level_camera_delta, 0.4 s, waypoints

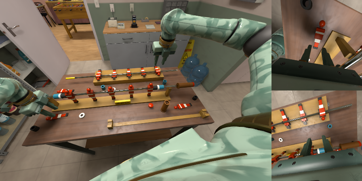R 141 311 474, -2 98 19, 99 0 11, 35. L -455 460 230, 19 98 3, -23 1 97, 35. Base. Head -23 50. Camera 523, 0 77 64, 100 0 0

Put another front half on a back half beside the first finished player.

R500500500 L503546500500501501500 B500500500
